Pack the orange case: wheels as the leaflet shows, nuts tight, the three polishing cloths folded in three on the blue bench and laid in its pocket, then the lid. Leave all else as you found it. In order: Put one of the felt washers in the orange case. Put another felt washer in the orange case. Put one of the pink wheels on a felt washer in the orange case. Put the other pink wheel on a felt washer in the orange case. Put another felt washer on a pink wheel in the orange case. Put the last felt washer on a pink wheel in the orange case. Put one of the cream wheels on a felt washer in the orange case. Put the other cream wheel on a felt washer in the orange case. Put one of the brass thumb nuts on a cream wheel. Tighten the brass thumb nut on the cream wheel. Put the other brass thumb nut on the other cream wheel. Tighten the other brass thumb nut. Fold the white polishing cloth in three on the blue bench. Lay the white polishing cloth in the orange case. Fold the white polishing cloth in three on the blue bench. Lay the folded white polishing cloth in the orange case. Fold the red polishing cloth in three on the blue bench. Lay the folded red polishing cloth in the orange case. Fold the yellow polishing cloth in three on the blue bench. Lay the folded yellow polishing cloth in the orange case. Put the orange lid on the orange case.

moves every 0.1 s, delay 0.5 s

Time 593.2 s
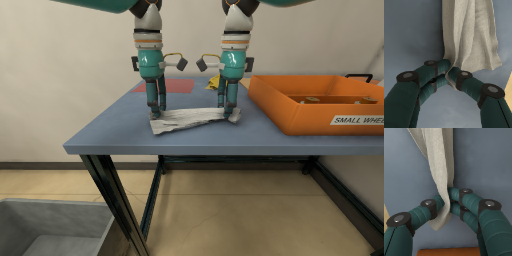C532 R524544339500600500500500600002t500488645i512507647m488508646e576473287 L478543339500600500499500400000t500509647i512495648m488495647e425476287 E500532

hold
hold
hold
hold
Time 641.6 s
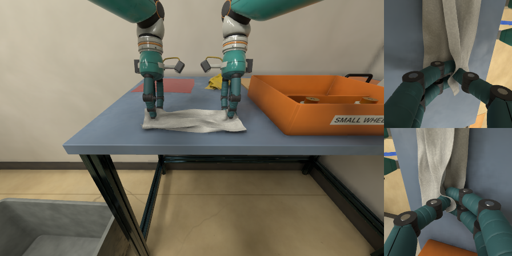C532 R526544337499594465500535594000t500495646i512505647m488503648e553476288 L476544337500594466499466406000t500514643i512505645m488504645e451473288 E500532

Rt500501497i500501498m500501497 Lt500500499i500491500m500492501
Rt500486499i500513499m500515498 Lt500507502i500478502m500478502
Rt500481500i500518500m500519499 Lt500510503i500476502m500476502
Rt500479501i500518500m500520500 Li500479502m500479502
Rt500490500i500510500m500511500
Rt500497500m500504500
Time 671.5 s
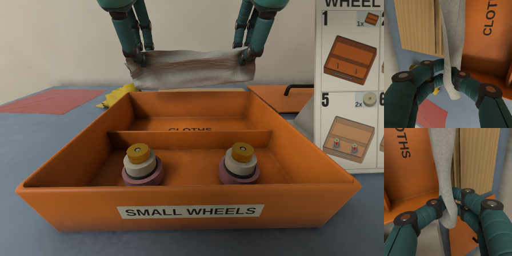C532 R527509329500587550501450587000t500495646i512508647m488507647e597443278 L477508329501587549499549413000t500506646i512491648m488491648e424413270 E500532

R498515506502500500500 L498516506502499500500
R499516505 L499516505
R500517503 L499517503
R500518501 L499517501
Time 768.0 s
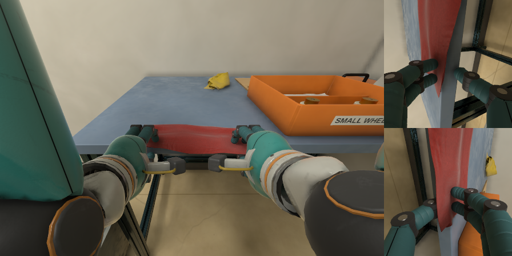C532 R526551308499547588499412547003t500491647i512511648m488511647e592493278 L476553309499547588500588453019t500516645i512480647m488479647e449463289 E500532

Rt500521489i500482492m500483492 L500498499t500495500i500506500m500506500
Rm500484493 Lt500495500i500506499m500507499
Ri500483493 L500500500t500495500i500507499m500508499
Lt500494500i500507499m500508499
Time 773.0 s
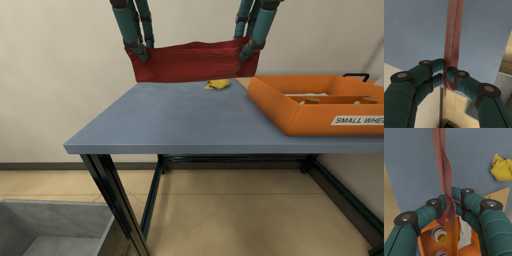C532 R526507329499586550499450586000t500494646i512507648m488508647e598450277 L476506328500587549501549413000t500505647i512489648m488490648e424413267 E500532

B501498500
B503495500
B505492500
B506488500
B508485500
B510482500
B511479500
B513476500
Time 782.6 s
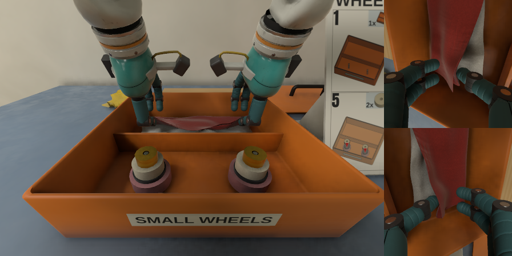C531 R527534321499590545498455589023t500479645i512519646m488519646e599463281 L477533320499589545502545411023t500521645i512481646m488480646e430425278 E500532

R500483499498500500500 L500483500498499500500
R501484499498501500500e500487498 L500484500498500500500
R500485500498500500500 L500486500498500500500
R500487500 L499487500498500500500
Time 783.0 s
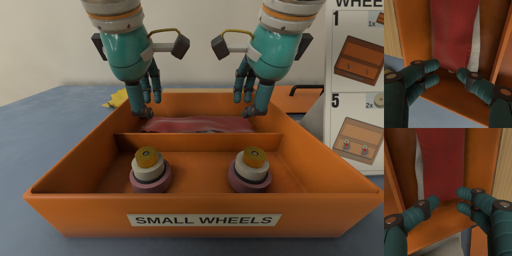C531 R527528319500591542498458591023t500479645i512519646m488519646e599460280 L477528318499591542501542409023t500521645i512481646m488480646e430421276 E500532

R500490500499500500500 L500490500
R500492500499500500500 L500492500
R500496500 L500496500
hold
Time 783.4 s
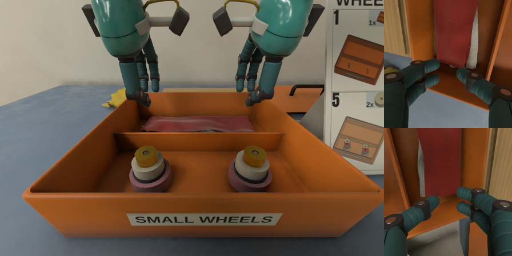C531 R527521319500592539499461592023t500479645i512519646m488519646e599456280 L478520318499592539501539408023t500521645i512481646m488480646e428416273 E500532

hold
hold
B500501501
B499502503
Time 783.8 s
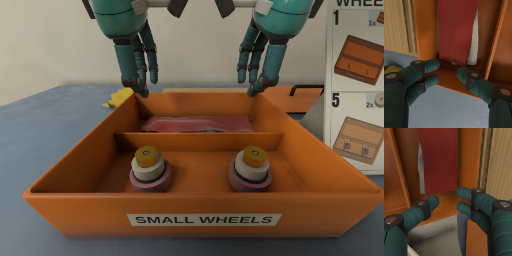C531 R527517319500593538498462593023t500479645i512519646m488519646e600453279 L477516318499593538501538407023t500521645i512481646m488480646e427414271 E500532

B498504506
B497507509
B496509512
B495511516
B494514519
B493516521
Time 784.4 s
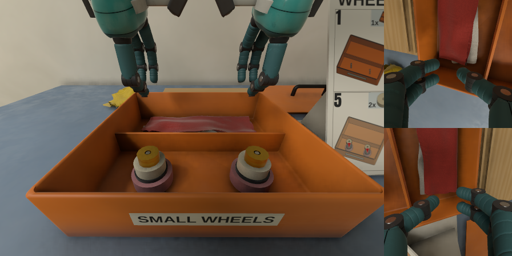C531 R526517319499593538498462593023t500479645i512519646m488519646e598453280 L476516317499593538502538407023t500521645i512481646m488480646e425414270 E500532

B493518524
B492519527
B491521530
B489523533
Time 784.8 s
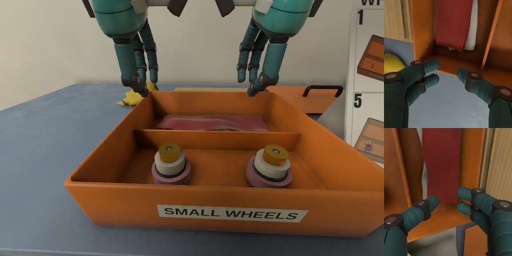C532 R525517317500593538498462593023t500479645i512519646m488519646e597452278 L475516316499593538501538407023t500521645i512481646m488480646e424414269 E500532

B488525535
B488527538
B488529540
B487530542
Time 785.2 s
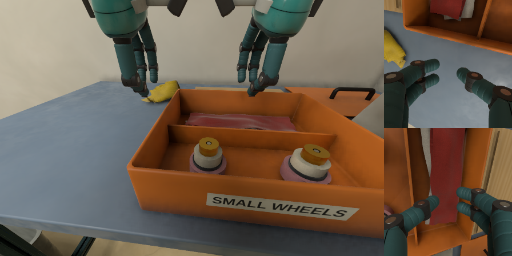C532 R524519317500593537499463593023t500479645i512519646m488519646e598455276 L474519317500593538500538407023t500521645i512481646m488480646e425416271 E500532

B486531544
B485532546
L500499499 B484534547
B484535549
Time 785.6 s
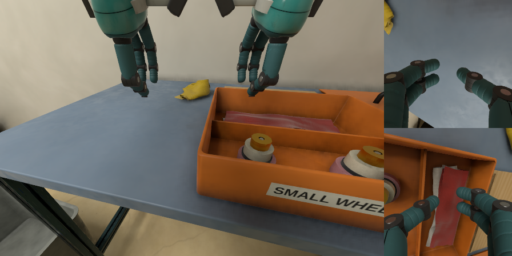C532 R523519316500593538498462593023t500479645i512519646m488519646e599455276 L474519315499593538501538407023t500521645i512481646m488480646e426416270 E500532

B483536550
B483536551
B483537552
B482538554
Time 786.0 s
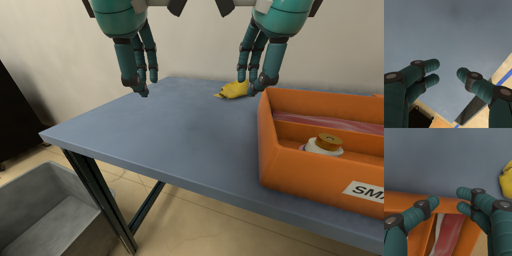C532 R518518316499593537496463593023t500479645i512519646m488519646e591454278 L468517314498593538504538407023t500521645i512481646m488480646e418415265 E500532

B482539554
B482539554
B482538555
B482538555
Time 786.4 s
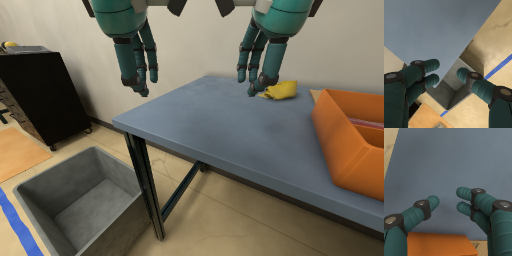C532 R516518314499593537496463593023t500479645i512519646m488519646e589454277 L466518312499593538503538407023t500521645i512481646m488480646e416415264 E500532

B482539555
B482539554
B482538554
B482538554
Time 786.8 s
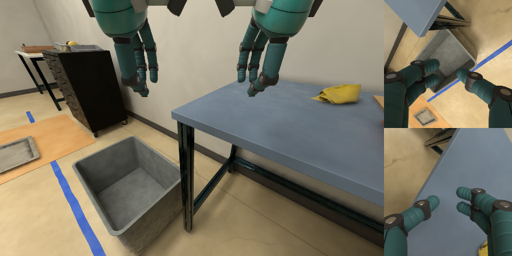C532 R523520317499593537496463593023t500479645i512519646m488519646e600455278 L473519315499593538503538407023t500521645i512481646m488480646e427417269 E500532

B482538553
B483537552
B483536551
B484535550
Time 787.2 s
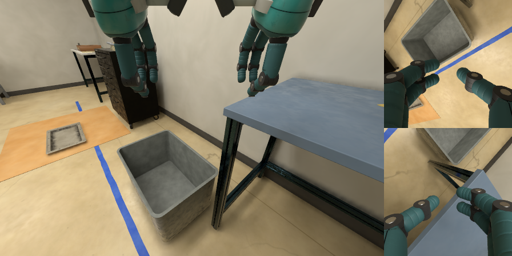C533 R517518316499593537496463593023t500479645i512519646m488519646e590454278 L467517314499593538504538407023t500521645i512481646m488480646e418415266 E500532

B484534548
B485532545
B486531544
B486530543
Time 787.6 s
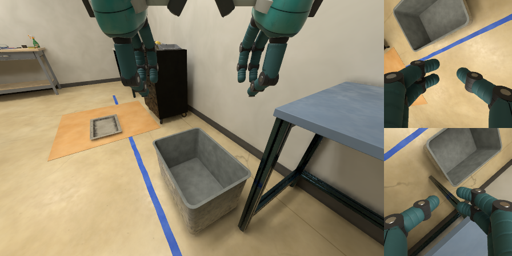C532 R523519316500593537498463593023t500479645i512519646m488519646e599455276 L474519316500593538501538407023t500521645i512481646m488480646e426416271 E500532

B487529540
B488527538
B489526536
B490524533
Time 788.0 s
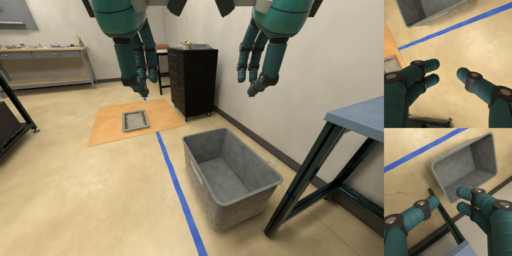C532 R523518317500593538498462593023t500479645i512519646m488519646e598454276 L473518316500593538501538407023t500521645i512481646m488480646e425415271 E500532

B490522530
B491520528
B492518525
B493515522
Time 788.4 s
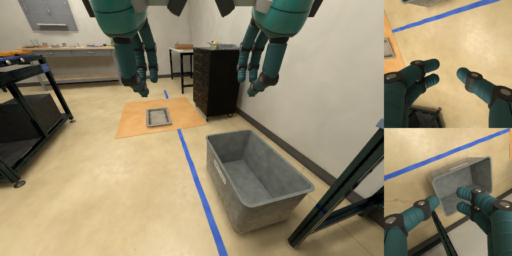C531 R523517317501593538500462593023t500479645i512519646m488519646e597453275 L473517317500593538500538407023t500521645i512481646m488480646e424414272 E500532

B494514519
B495512516
B496509513
B497507510
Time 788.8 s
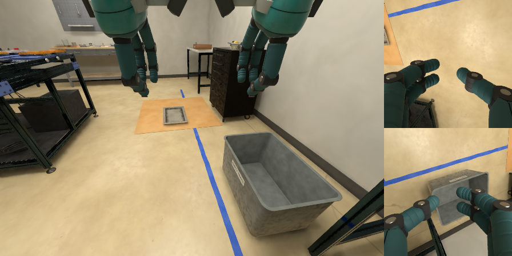C532 R524519317500593538497462593023t500479645i512519646m488519646e599455278 L475519315499593538502538407023t500521645i512481646m488480646e426417269 E500532

B498505507
B499503504
hold
hold
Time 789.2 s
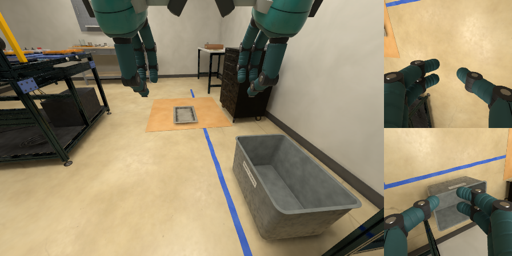C533 R526518312500593538499462593023t500479645i512519646m488519646e599454272 L476518312500593538500538407023t500521645i512481646m488480646e426416266 E500532

hold
E500493
E500473
E500450
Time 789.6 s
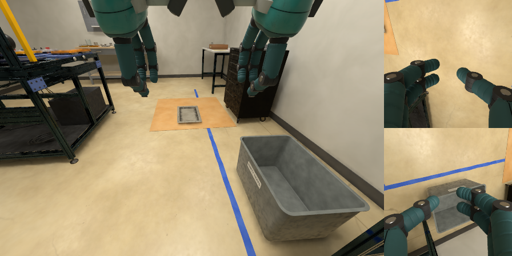C533 R528517314500593538498462593023t500479645i512519646m488519646e600453274 L479517313500593538501538407023t500521645i512481646m488480646e427414266 E500532

E500437
E500446
hold
hold
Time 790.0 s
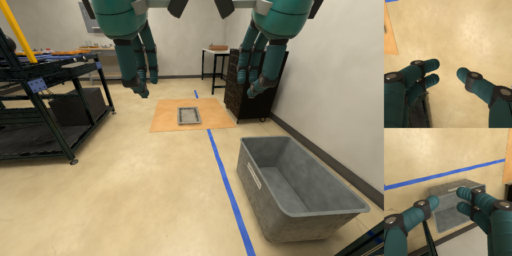C532 R528517314500593538499462593023t500479645i512519646m488519646e600453274 L479517313500593538501538407023t500521645i512481646m488480646e427414266 E500531

hold
hold
hold
hold
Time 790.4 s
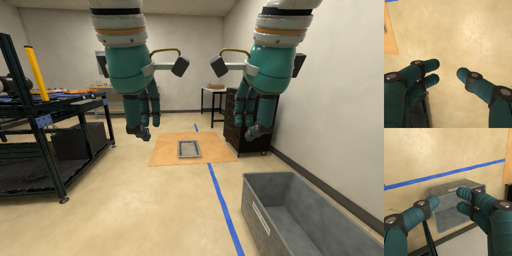C518 R525522316500593538499462593023t500479645i512519646m488519646e597457276 L476521316500593538500538407023t500521645i512481646m488480646e424419269 E500517

hold
E500508
E500528
E500549
E500557
E500543
hold
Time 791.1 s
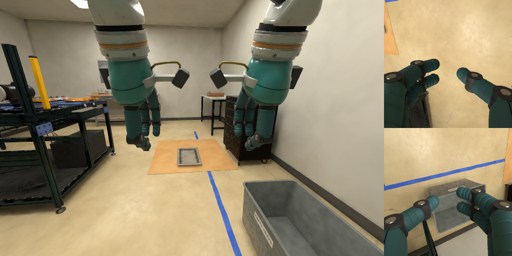C515 R525523316500593538499462593023t500479645i512519646m488519646e597459276 L476522316500593538500538407023t500521645i512481646m488480646e424420269 E500516

hold
hold
hold
hold
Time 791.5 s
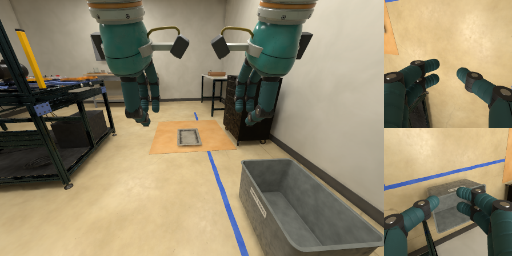C522 R528521317500593538500462593023t500479645i512519646m488519646e600456277 L478520317500593538500538407023t500521645i512481646m488480646e427418271 E500527

hold
hold
B501499496
B502496489
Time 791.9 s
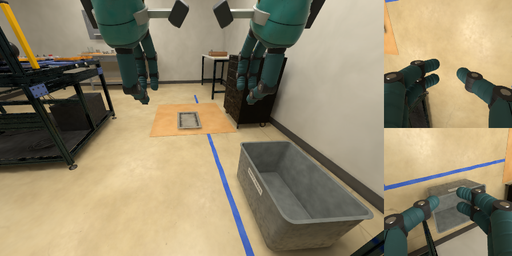C531 R528518314500593538499462593023t500479645i512519646m488519646e601454274 L479518313500593538501538407023t500521645i512481646m488480646e427415266 E500530

B504493481
B506491473
B508488464
B510485456
B511483450
B512481444
B513478438
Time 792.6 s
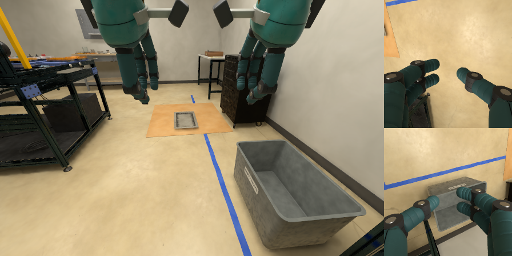C530 R531517318502593538503462593023t500479645i512519646m488519646e603453274 L482517319501593538497538407023t500521645i512481646m488480646e430415276 E500530

B514476432
B515475428
B516474425
B516473422
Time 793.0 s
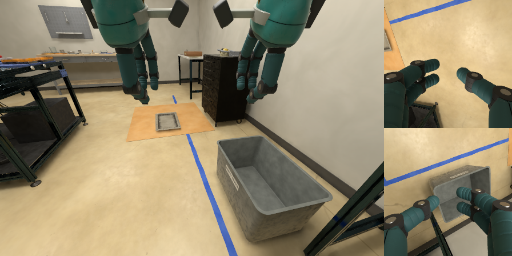C530 R534521314502593538503462593023t500479645i512519646m488519646e607457269 L484520316502593538496538407023t500521645i512481646m488480646e433418275 E500530

B517473420
B517472419
B517472419
B516472420
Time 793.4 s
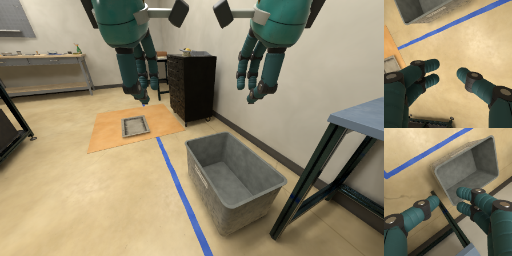C530 R535515319502593538505462593023t500479645i512519646m488519646e607451272 L485515321502593538494538407023t500521645i512481646m488480646e434413281 E500530

B516472422
B516473423
B515475427
B514477432
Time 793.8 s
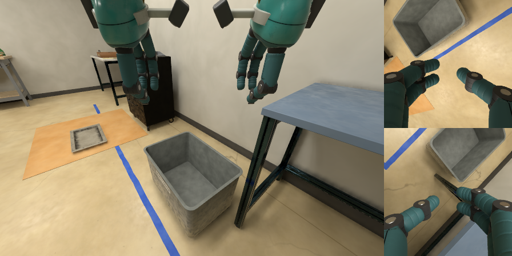C530 R538519323502593538505462593023t500479645i512519646m488519646e611454276 L488518326502593537494538407023t500521645i512481646m488480646e438416286 E500530

B513478437
B512480442
B511482448
B510485455
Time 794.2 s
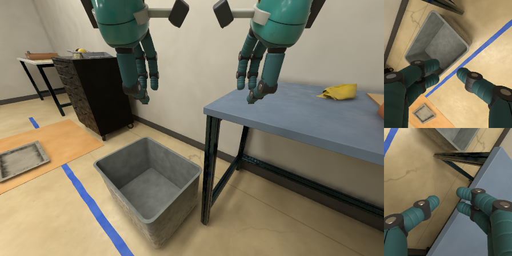C530 R533519318501593538501462593023t500479645i512519646m488519646e604455276 L484518319500593538498538407023t500521645i512481646m488480646e431416273 E500530

B508488463
B507490470
B505493478
B503496487
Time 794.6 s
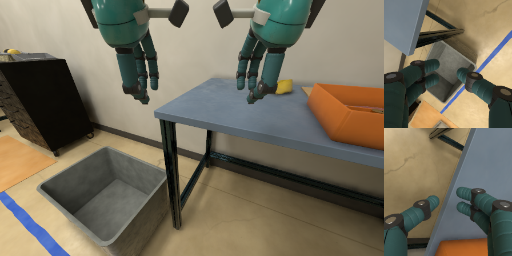C530 R534515317502593538503462593023t500479645i512519646m488519646e606451272 L485515319501593538496538407023t500521645i512481646m488480646e433413276 E500530

B501498495
hold
hold
hold
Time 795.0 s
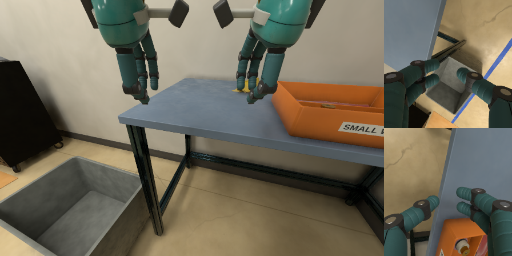C530 R529518320500593538500462593023t500479645i512519646m488519646e601454279 L480517321500593538499538407023t500521645i512481646m488480646e428415275 E500530

hold
hold
B506499496
B517498490
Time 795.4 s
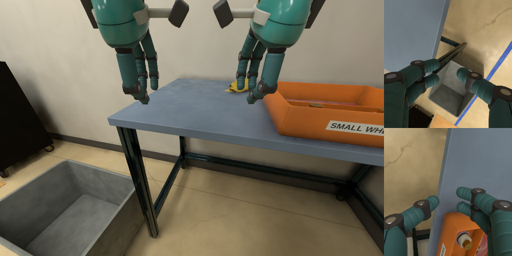C530 R527518315500593538499462593023t500479645i512519646m488519646e599454275 L477518315500593538500538407023t500521645i512481646m488480646e426416269 E500530

B530497483
B542495477
B551494471
B557493467
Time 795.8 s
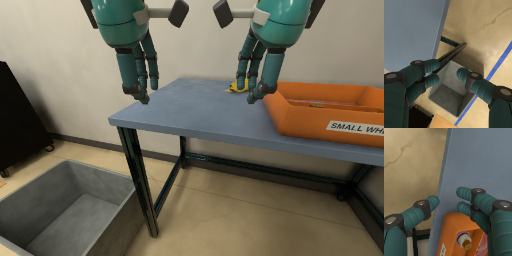C530 R527519316500593538500462593023t500479645i512519646m488519646e599454275 L478518315500593538500538407023t500521645i512481646m488480646e426416269 E500530

B560492465
B562491464
B562492464
B559493466
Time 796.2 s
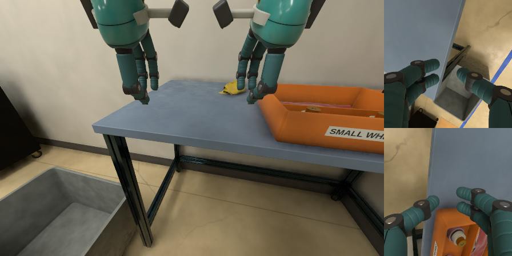C530 R531521319501593538500462593023t500479645i512519646m488519646e603457278 L482521319500593538499538407023t500521645i512481646m488480646e430419274 E500530

B553493469
B544494474
B534496480
B523497486
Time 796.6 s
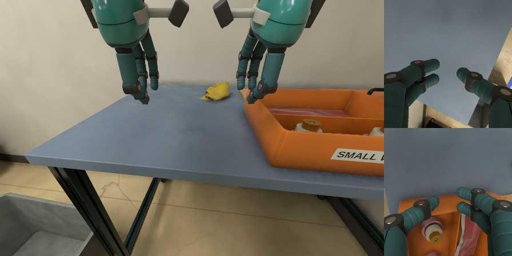C530 R528523319501593538500462593023t500479645i512519646m488519646e600459278 L478523319500593538499538407023t500521645i512481646m488480646e426421273 E500530

B511499493
hold
hold
hold
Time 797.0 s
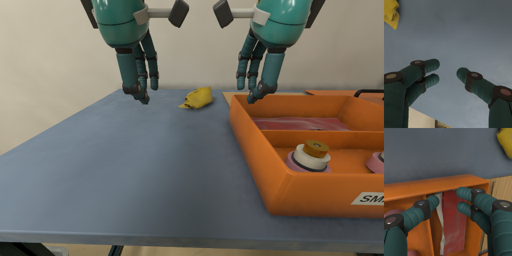C529 R527518323500593537500463593023t500479645i512519646m488519646e599454282 L477518323500593537499537407023t500521645i512481646m488480646e425415278 E500530

hold
hold
hold
hold
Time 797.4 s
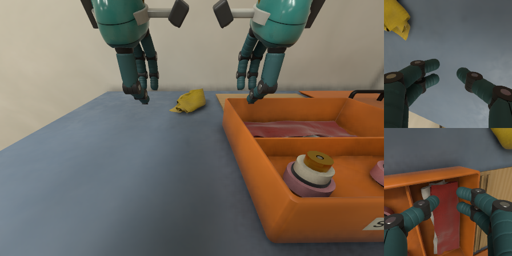C531 R528520316500593537500463593023t500479645i512519646m488519646e599456274 L478519316500593538499538407023t500521645i512481646m488480646e426417269 E500530

hold
hold
L500500502500501500500t500502500i500497500m500498500
L499501503501502500500t500507500i500493500m500493500
